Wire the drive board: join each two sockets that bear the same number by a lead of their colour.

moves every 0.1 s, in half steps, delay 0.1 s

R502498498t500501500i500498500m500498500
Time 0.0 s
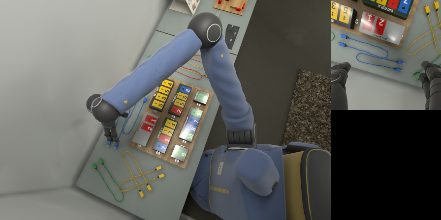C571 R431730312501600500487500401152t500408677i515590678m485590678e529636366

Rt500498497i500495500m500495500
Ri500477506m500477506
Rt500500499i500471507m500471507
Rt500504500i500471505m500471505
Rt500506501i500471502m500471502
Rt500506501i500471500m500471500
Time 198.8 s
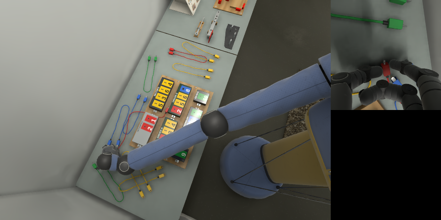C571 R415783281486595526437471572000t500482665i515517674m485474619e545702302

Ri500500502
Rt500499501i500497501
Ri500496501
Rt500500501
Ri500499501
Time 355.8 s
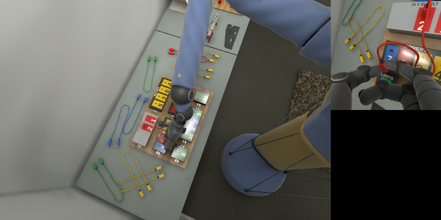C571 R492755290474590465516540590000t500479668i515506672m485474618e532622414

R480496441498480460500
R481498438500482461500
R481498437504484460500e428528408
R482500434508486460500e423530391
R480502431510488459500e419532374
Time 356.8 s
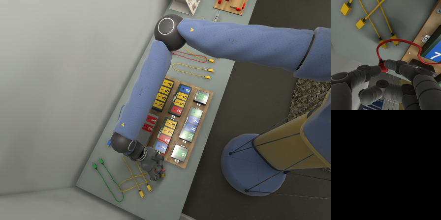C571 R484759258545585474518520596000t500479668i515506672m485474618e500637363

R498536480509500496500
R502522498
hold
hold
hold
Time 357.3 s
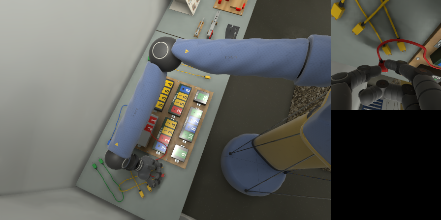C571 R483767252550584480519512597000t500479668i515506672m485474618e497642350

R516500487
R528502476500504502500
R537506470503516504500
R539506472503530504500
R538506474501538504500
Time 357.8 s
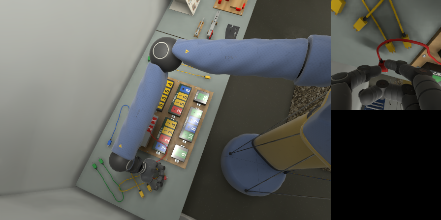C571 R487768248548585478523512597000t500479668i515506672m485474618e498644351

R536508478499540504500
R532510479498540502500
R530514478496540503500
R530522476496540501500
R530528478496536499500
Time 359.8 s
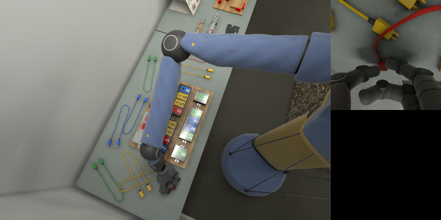C571 R500781238529585457568514572000t500477667i515508672m485474618e506654366

hold
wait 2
R504490501
R502478502504500499500i500509504
R500472498513500491500i500509503
R496472493523500483500i500506502
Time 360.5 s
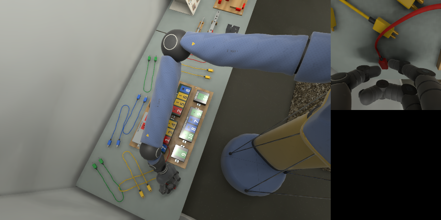C571 R500779238529586457568513573000t500478667i515515676m485474618e506654366

R496478491532500479500i500503502
R498482490534498479500i500500501
R498482490535498481500t500501500
R496482491537498480500
R494482489537498480500e467482366
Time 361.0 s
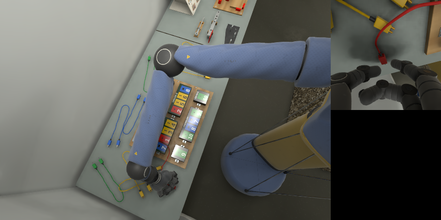C571 R499775237543588479567484572000t500479667i515519678m485474618e499652347

R494482489535498481500e468468362
R494486491522498489500
hold
hold
hold
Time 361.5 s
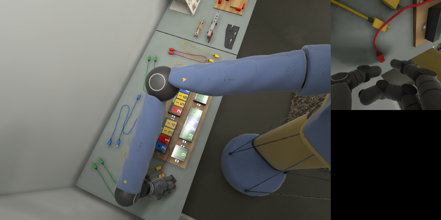C571 R497772235554584499563461567000t500479667i515519678m485474618e494648325

R502512502t500500499e498500480
R500524500e497496474
R502520500e495494476
R502506500500500500500
hold
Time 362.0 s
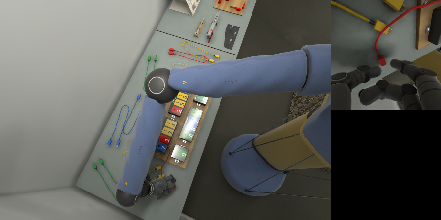C571 R497775236554584499563460567000t500479666i515519678m485474618e493646321

hold
hold
hold
R507508496
R511518496
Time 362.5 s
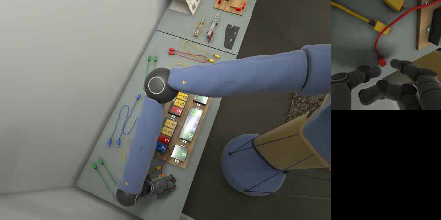C571 R497776236554584499563461567000t500479666i515519678m485474618e493646322

R513522495
R510516498
R508512500
R505508503
R505504503
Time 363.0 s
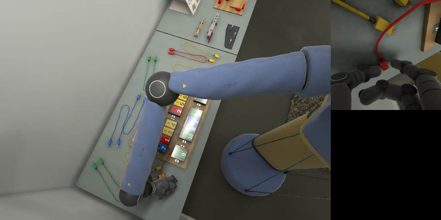C571 R499781235554584499563460567000t500479666i515519678m485474618e494649320

R505500503
hold
hold
hold
R502498502500492500500
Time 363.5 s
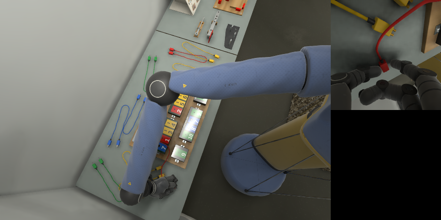C571 R499782236554584499563461567000t500479666i515519678m485474618e494650321

R500500502500486500500e494486462
R500500500
R500498500500496502500
hold
Ri500499500
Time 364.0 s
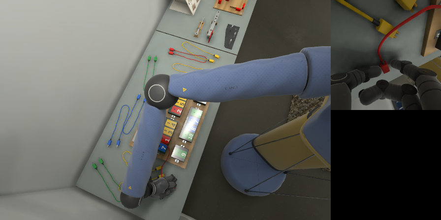C571 R498782236554584502559461571000t500479666i515519678m485474618e493647317

hold
hold
Ri500495499
hold
hold
Ri500495499
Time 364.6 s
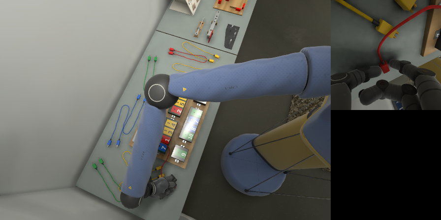C571 R498782236553584503559461571000t500479666i515516678m485474618e493647317

Ri500496499
hold
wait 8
R502496500502500500500
R502496498504500497500e498494472
Ri500498499
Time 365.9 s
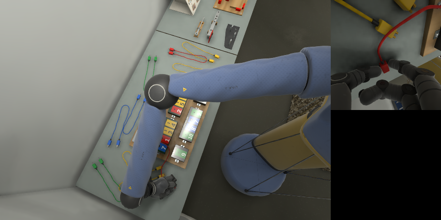C571 R498782237554584503559460570000t500479666i515514677m485474618e493647316

R504496497502500500500
hold
R504496501
hold
Rt500501499
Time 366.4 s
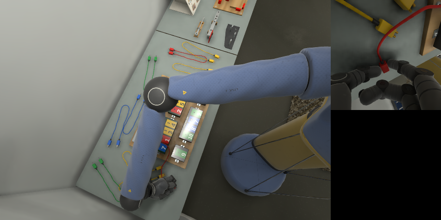C571 R498782236554584505558458570000t500479666i515512676m485474618e493646314

Rt500500499i500499499
Ri500498499
hold
Rt500501499
Ri500498499
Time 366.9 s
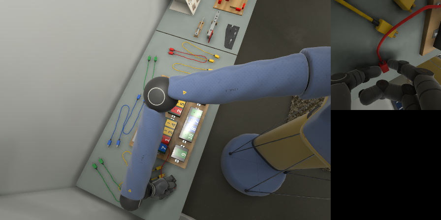C571 R498782236554584505558458570000t500479665i515512676m485474618e493646314

Rt500502499
R502494500t500503499
Ri500498499
R502492500t500504499
R504492501i500497499
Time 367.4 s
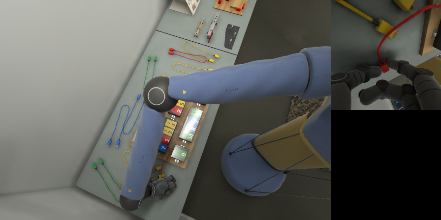C571 R498781236554584504558458570000t500480665i515512676m485474618e493646314

R504488499
R502486500
R502482500
R502476502e495484495
R502468500e493468493
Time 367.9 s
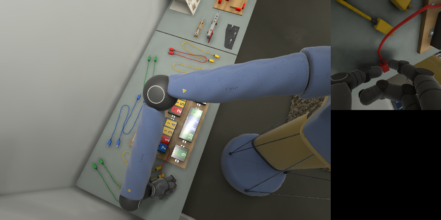C571 R498779236554584504558458570000t500481665i515512676m485474618e493644315

R504466499e493466493
R504466501
R504476501
R502486500
hold
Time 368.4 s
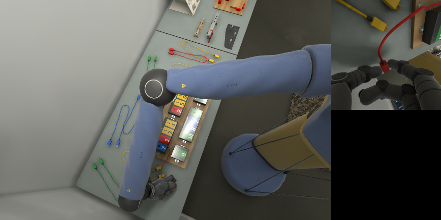C571 R498772237554584504558459570000t500481665i515512676m485474618e491637316

hold
R500498502
R490494512500496500500
R478490523500490500500
R476490521498476498500e494482452
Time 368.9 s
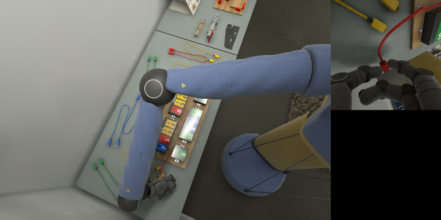C571 R497772237554584505558458570000t500481665i515512676m485474618e491637316

R479492517497464496500e494468420
R482494512497458496500e498466409
R484494513499458494500e504478409
R487496515498456492500e507490407
R485496515498458490500
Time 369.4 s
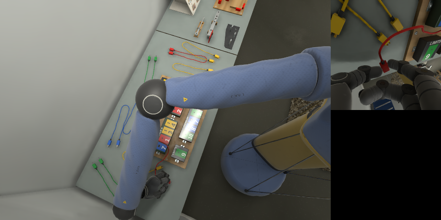C571 R491770242554582519533459585000t500481665i515512676m485474618e490629301

R480498520498462490500
R475502526498470492500
R476508523501482496500
R481516518
R494512509
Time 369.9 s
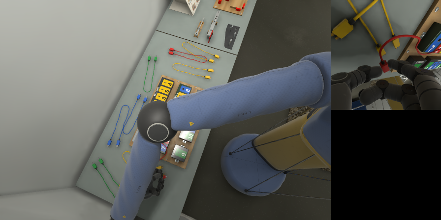C571 R484771248553578532504459591000t500481665i515512676m485474618e493629285

R501504506
hold
hold
hold
R502506500500500502500
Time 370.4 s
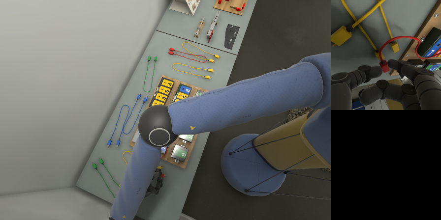C571 R483773249553578533504459591000t500481665i515512676m485474618e493630283

R502514502
R502518502
R502516502498502502500
R504512501
R504508501
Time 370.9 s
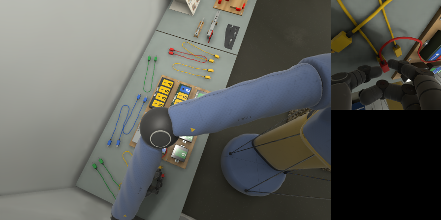C571 R483777249552579533505459591000t500481665i515512676m485474618e494633283

R504506499
R504506499
R504508501
R502508502
R502504502
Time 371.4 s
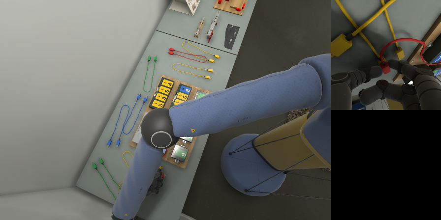C571 R483780249552579532505459591000t500482664i515513676m485474618e494635283

Rt500496502
Rt500495502
hold
Rt500496502
Rt500499501
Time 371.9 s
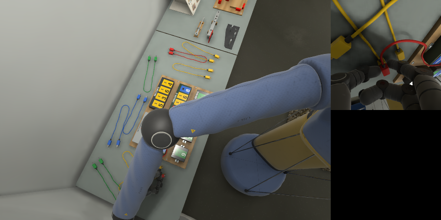C571 R483780250552579532505459591000t500478666i515511675m485474618e494636282

Rt500501500
Rt500502500i500498499
Rt500503500
Rt500505499
Rt500505498i500498499
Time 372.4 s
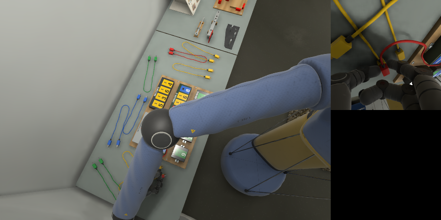C571 R483780249552579532505459591000t500478667i515510675m485474618e494636282

Ri500497499
Rt500502498i500491496
Rt500500499i500491496
Rt500499499
Rt500499499
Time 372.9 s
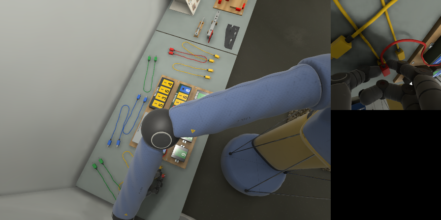C571 R483780249552579532505459591000t500479666i515509675m485474618e494636282

Rt500501499
Rt500503498
hold
hold
hold
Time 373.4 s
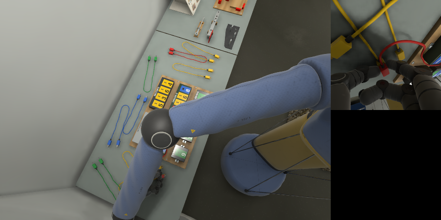C571 R483780249552579532505459591000t500478665i515508674m485474618e494636282

hold
R504486499
R504476499
R504462499
R505454503
R502448502
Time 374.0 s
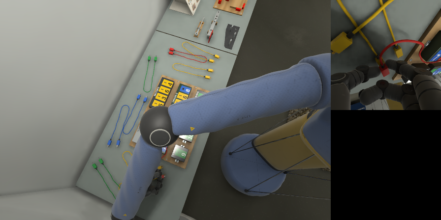C571 R483777249552579532505459591000t500478665i515508674m485474618e493633284

R502450502
R504468499
hold
hold
hold
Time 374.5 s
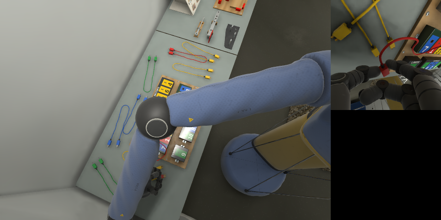C571 R483768249552579532505459591000t500478665i515508674m485474618e492626288

R505462503496494503500
R504426509489486506500
R501404526482480514500
R501406545477480519500e491402624
R500422559476484523500e500406639
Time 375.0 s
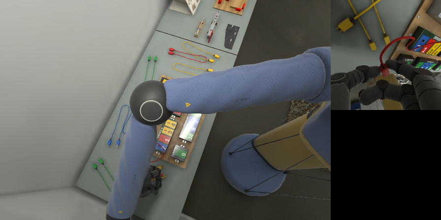C571 R482757252545584531499466594000t500478665i515508674m485474618e490614299

R499444566477490525500e510432647
R498462570479496525500e519458653
R496474568477502525500
R498484568477508525500
R498488572477512527500
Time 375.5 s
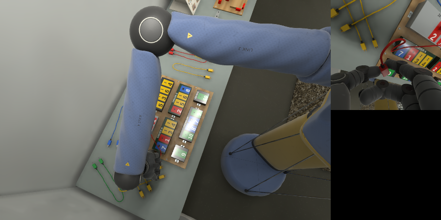C571 R480744268523596515497486599000t500478665i515508674m485474618e492597339

R498490570479514529500
R500494569480518531500
R499496567480522531500
R500498571482526532500e580534641
R497496574483528536500e589542637
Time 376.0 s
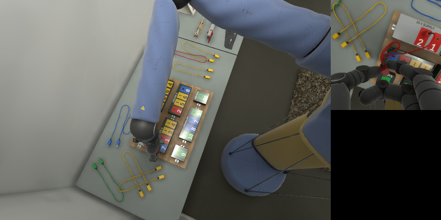C571 R478743286499600494512506599000t500478665i515508674m485474618e507602381

R498498582488532541500e595546628
R500500590492534542500
R503500595497536546500
R507500603503536546500
R519500602509536545500
